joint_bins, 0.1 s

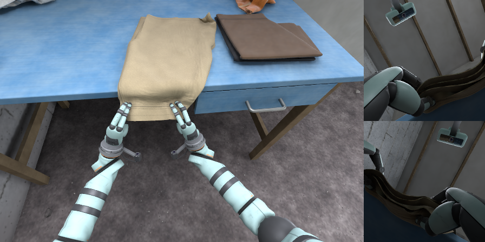R joints 37 11 -22 71 -16 81 -30, 584 -55 745, 83 42 37, -41 0 91, 0, tips 14 38 102, 17 50 106, 0 47 105. L joints 32 5 -11 78 -27 76 -18, 581 71 766, 83 -42 37, 41 0 -91, 1, tips 15 -32 103, 18 -46 105, 7 -45 104. Torso joints 76. Base. Head -9 34. Camera 274 -13 1145, 54 -12 -83, -14 -99 6

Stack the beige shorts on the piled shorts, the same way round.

126 121 138 127 115 128 136 0 128 128 128 128 128 128 128 128 128 128 128 128 127 128 129 128 0 128 128 128 128 128 128 128 128 128 128 128 128 128 128 128
